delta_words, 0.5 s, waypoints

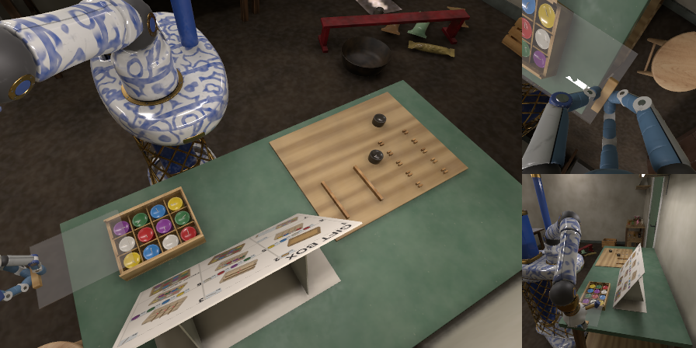R -482 648 149, 24 96 14, -85 28 -45, 6, tips 0 -21 147, 5 4 145, -5 4 146. Base. Camera 1511, 0 85 52, 100 0 0

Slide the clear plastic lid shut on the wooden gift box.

R left 59 down 28 near 32 tipaway 0 open 19t500528484i472483474m528482473
